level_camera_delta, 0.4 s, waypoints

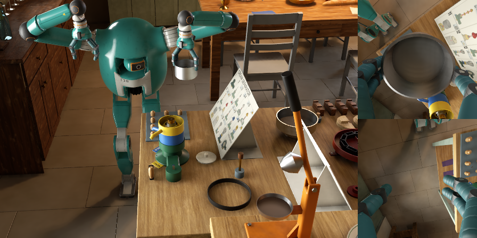R -459 757 1870, 1 100 0, 99 -1 -10, 86, tips 0 -53 145, 12 51 147, -12 51 147. L 20 821 1899, 0 100 1, 83 1 -56, 103, tips 0 62 146, 12 -58 147, -12 -58 147. Base. Camera 1871, -1 51 86, 100 2 0

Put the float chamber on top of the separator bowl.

R500500500500500500501t500500500i500501500m500500500 L500499500500500500485t500479501i500518501m500517501 B500501474
